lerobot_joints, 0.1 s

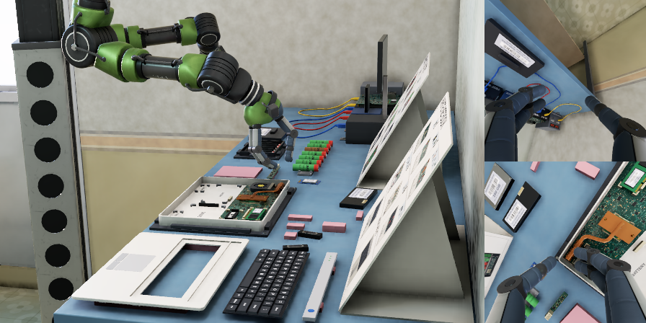R joints 37 -20 107 44 -50 107, 404 -383 85, 28 -14 -95, -94 -25 -24, 26, tips 0 -22 145, 12 21 147, -12 21 147. L joints 1 -20 115 -46 -83 -56, 420 330 137, 52 16 -84, -37 93 -5, 59, tips 0 39 146, 12 -37 147, -12 -37 147. Torso joints 778. Base. Camera 54 -1939 503, 16 95 -26, 98 -18 -3
{"right_j1.pos": 37.2, "right_j2.pos": -20.3, "right_j3.pos": 107.5, "right_j4.pos": 44.3, "right_j5.pos": -49.7, "right_j6.pos": 107.2, "right_grip.pos": 21, "right_thumb_x.pos": 0.0, "right_thumb_y.pos": -22.0, "right_thumb_z.pos": 145.5, "right_index_x.pos": 11.5, "right_index_y.pos": 21.1, "right_index_z.pos": 146.8, "right_middle_x.pos": -11.5, "right_middle_y.pos": 21.2, "right_middle_z.pos": 146.8, "left_j1.pos": 1.5, "left_j2.pos": -20.4, "left_j3.pos": 115.4, "left_j4.pos": -46.5, "left_j5.pos": -82.9, "left_j6.pos": -56.0, "left_grip.pos": 47, "left_thumb_x.pos": 0.0, "left_thumb_y.pos": 39.0, "left_thumb_z.pos": 145.5, "left_index_x.pos": 11.5, "left_index_y.pos": -37.1, "left_index_z.pos": 146.9, "left_middle_x.pos": -11.5, "left_middle_y.pos": -37.1, "left_middle_z.pos": 146.9, "t1.pos": 777.9, "forward.pos": 0.0, "left.pos": 0.0, "turn_left.pos": 0.0}

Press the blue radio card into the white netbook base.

{"right_j1.pos": 29.2, "right_j2.pos": -9.2, "right_j3.pos": 100.3, "right_j4.pos": 41.8, "right_j5.pos": -69.4, "right_j6.pos": 103.1, "right_grip.pos": 21, "right_thumb_x.pos": 0.0, "right_thumb_y.pos": -22.5, "right_thumb_z.pos": 145.7, "right_index_x.pos": 11.5, "right_index_y.pos": 21.7, "right_index_z.pos": 146.9, "right_middle_x.pos": -11.5, "right_middle_y.pos": 21.2, "right_middle_z.pos": 147.0, "left_j1.pos": 1.5, "left_j2.pos": -20.4, "left_j3.pos": 115.3, "left_j4.pos": -46.5, "left_j5.pos": -82.9, "left_j6.pos": -56.0, "left_grip.pos": 47, "left_thumb_x.pos": 0.0, "left_thumb_y.pos": 39.7, "left_thumb_z.pos": 145.4, "left_index_x.pos": 11.5, "left_index_y.pos": -37.5, "left_index_z.pos": 146.9, "left_middle_x.pos": -11.5, "left_middle_y.pos": -37.5, "left_middle_z.pos": 146.9, "t1.pos": 777.9, "forward.pos": 0.0, "left.pos": 0.0, "turn_left.pos": 0.0}
